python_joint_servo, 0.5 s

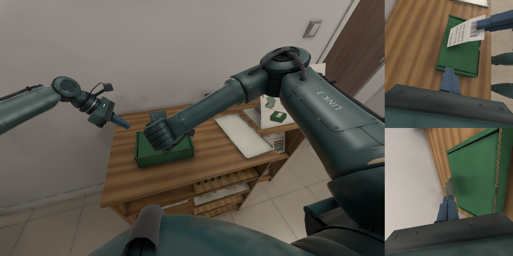R joints 101 14 -112 113 -142 82 21, 511 -7 159, 82 0 -58, -58 0 -82, 0. L joints 85 36 -86 70 117 -71 -62, 572 126 144, -1 -59 -81, -100 1 0, 0. Torso joints 363. Base. Head -15 42. Camera 110 -22 498, 72 -19 -67, -26 -97 0
right.servo_j([1.762, 0.249, -1.953, 1.970, -2.483, 1.434, 0.367])
right.gripper.move(0.000)
left.servo_j([1.477, 0.632, -1.493, 1.214, 2.043, -1.245, -1.090])
left.gripper.move(0.000)
torso.move(0.363)
base.move(0.000, 0.000, 0.000)
head.move(-0.261, 0.734)

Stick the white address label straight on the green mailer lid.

right.servo_j([1.691, 0.227, -2.005, 1.996, -2.569, 1.470, 0.445])
left.servo_j([1.466, 0.579, -1.494, 1.209, 2.019, -1.214, -1.050])
